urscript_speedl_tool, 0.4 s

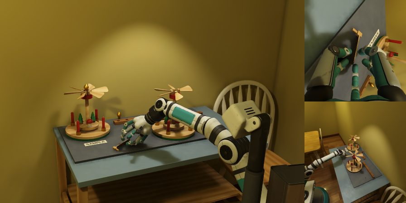R -104 724 1540, -67 72 15, -20 -37 90, 40, tips 0 -28 146, 26 -8 147, 16 23 147, -16 22 147, -26 -8 147. Base. Camera 772, 1 33 95, 100 -2 0

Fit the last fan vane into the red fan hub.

speedl(in_tool([0.000, -0.002, 0.005, 0.00, 0.00, 0.00]), a=5)
rq_move(216)
set_thumb([0.000, 0.016, 0.001])
set_index([-0.016, 0.005, 0.000])
set_middle([-0.008, -0.014, 0.000])
set_ring([0.009, -0.014, 0.000])
set_little([0.014, 0.003, 0.000])
set_base([0.000, 0.000, 0.000])
